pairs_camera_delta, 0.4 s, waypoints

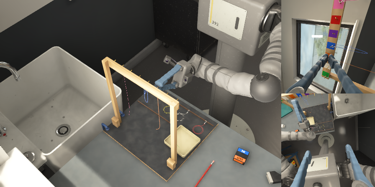R 118 -404 1232, 9 64 77, -72 -49 49, 124. L 69 -29 1198, -67 35 -66, -15 80 58, 1. Camera 2097, -8 -63 -77

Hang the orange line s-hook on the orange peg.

L: position x=+0 y=+0 z=+0 grip=+33
